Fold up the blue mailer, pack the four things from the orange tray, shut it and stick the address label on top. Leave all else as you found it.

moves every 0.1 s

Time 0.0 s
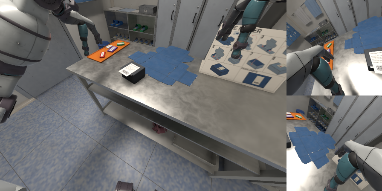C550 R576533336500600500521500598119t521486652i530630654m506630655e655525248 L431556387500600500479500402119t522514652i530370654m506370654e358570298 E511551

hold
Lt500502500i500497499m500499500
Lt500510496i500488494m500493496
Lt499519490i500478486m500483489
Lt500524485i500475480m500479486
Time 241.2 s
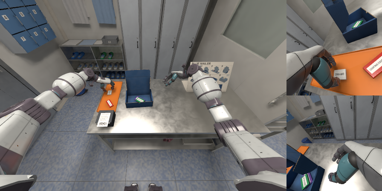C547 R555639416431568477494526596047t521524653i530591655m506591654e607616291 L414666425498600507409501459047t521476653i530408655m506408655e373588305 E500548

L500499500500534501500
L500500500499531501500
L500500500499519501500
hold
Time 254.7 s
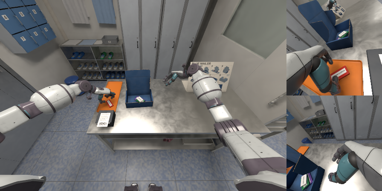C547 R555639416431568477494526596047t521524653i530591655m506591654e607616292 L422665388500600500418500442030t524477634i524407636m509446593e348583278 E500548

hold
hold
L500501501
Le500497502
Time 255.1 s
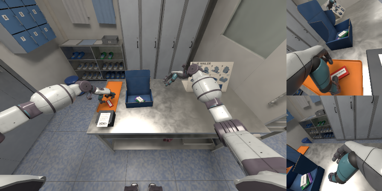C547 R555639415431568477494526596047t521524653i530591655m506591654e607616291 L422665387500600500418500442030t524477634i524407636m509446593e348583278 E500548

hold
hold
hold
hold
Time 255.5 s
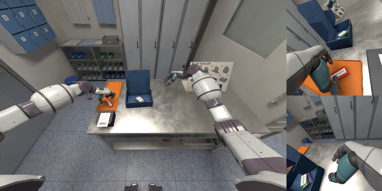C547 R555640416430568477494526596047t521524653i530591655m506591654e607616292 L422666388500600500418500442030t524477634i524407636m509446593e348583278 E500548

L500512501
L499524501
L500529499
L499523501
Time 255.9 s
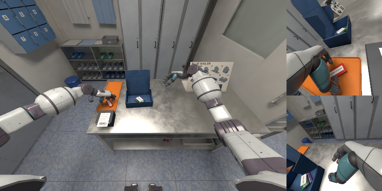C547 R554640415431568477494527596047t521524653i530591655m506591654e607616291 L422674388500600500418500442030t524477634i524407636m509446593e350586279 E500548

L500517501
L500513499
L500507499
hold
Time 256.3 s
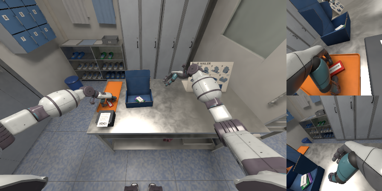C547 R555639416431568477494526596047t521524653i530591655m506591654e607616292 L422679388500600500418500442030t524477634i524407635m509446593e352589279 E500548

Li500500501
hold
Lt500498499i500502500
L499502500t500495499i501506500
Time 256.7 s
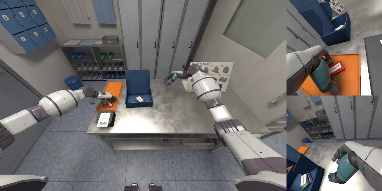C547 R554640416430568477494526596047t521524653i530591655m506591654e607616292 L422679388500600500418500442029t524476634i524407635m509446593e352589279 E500548

hold
hold
Lt500496500i500505501
hold
Lt500501500i500500501
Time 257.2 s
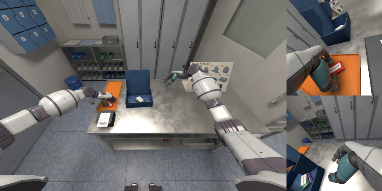C547 R554639416430568477494526596047t521524653i530591655m506591654e607616292 L422679388500600500418500442021t524471634i525414635m509446593e352589279 E500548

Lt500500499i500501499m500500499
Lt501497498i501504498m500500496
Lt501495498i501505498
Lm500500496
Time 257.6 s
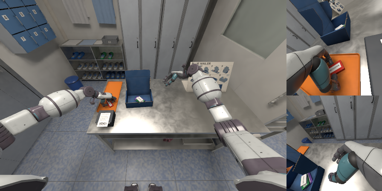C547 R554639416431568477494526596047t521524653i530591655m506591654e607616291 L422679388500600500418500442020t525471632i526414634m509446589e352589279 E500548

Lt500495499i501506499m500500496
Lm500500496
Lt500495499m500500496
Lm500500496
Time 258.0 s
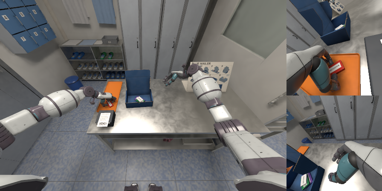C547 R554639416430568477494526596047t521524653i530591655m506591654e607616292 L421679388500600500418500442019t525470633i526414634m509446584e352589279 E500548

hold
L500500500m500500496
L500497500
L500492500
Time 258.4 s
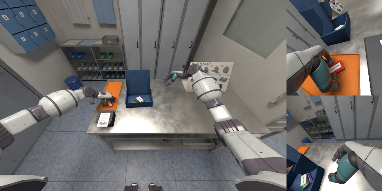C547 R554639416431568477494526596047t521524653i530591655m506591654e607616291 L421678388500600500419500442019t525470633i526414635m509446580e352589279 E500548

L500486500m500499498
L500480500
L501474500e493486500
L500471500
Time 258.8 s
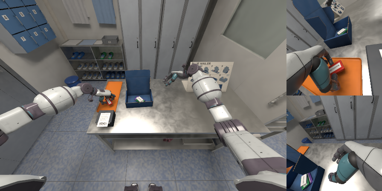C547 R555639416430568477494526596047t521524653i530591655m506591654e607616291 L422669388500600500418500442020t525470633i526414635m509445578e350585278 E500548

L500480500
L500493500
hold
hold
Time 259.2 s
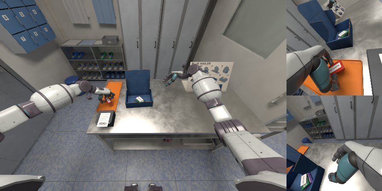C547 R554639415430568477494526596047t521524653i530591655m506591654e607616291 L421665388500600500418500442020t524470633i526414635m509445578e348583278 E500548

L508474494500499500500
L518452485500498500500
L532454474500498500500
L545475464499497499500
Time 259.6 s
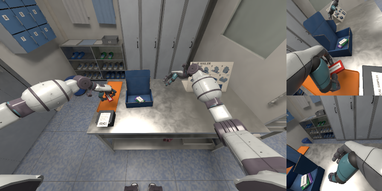C547 R555639416430568477494526596047t521524653i530591655m506591654e607616292 L431650380500600500420500440020t524470633i526414635m509445578e344577276 E500548

L555491468499497499500e501501502
L561497479500498500500e511509514
L566500493500499500500e522518526
L567501504499499499500e531523534
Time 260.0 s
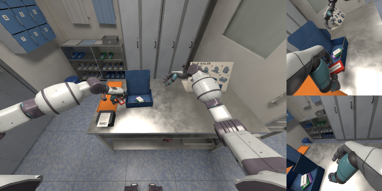C547 R555639416431568477494526596047t521524653i530591655m506591654e607616292 L457649372500600500422500437020t524470633i526414635m509445578e349581281 E500548

L565501515e538523540
L562501523e543521541
L557501533e547518542
L549503542501499500500e548514541
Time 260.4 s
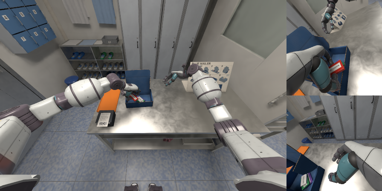C547 R555639416431568477494526596047t521524653i530591655m506591654e607616292 L483649383500600499422499437020t524470633i526414635m509445578e367590298 E500548

L538513542e544512533
L527524537
L514534523
L503541510
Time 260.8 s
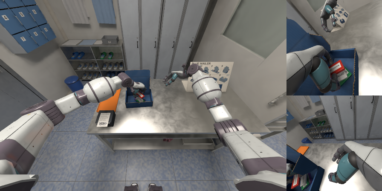C547 R554640416431568477494526596047t521524653i530591655m506591654e607616291 L493660396500600499423499436020t524470633i526414635m509445578e384595308 E500548

L497537502
L497525501
L499513500
hold
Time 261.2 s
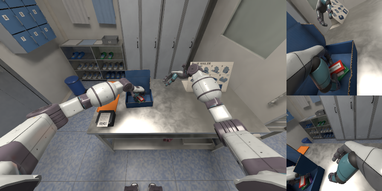C547 R555639416431568477494526596047t521524653i530591655m506591654e607616292 L493670396500600500423500436020t524470633i526414635m509445578e387600307 E500548

hold
hold
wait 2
L499500499
hold
